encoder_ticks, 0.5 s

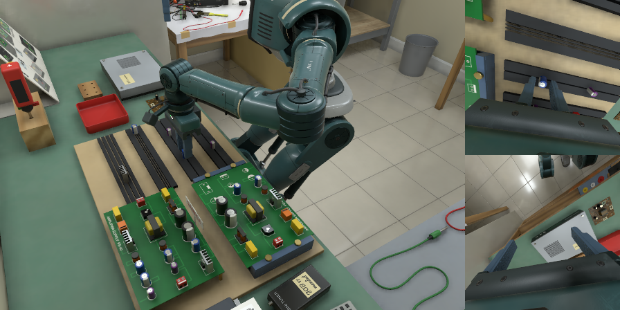R joints 117 55 -98 112 -71 97 -122, 401 -229 208, 0 0 -100, 0 100 0, 110. L joints 83 71 -88 119 -95 87 70, 382 308 49, 0 1 -100, 37 -93 -1, 29. Torso joints 334. Base. Camera 371 1035 656, -12 -74 -66, -99 15 0
3375,2670,930,3326,1244,3149,657,110,2992,2858,1043,3407,969,3041,2843,29,334,0,0,2048

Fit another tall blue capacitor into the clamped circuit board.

3375,2669,930,3326,1244,3148,657,110,2983,2857,1039,3405,960,3030,2843,0,334,0,0,2048
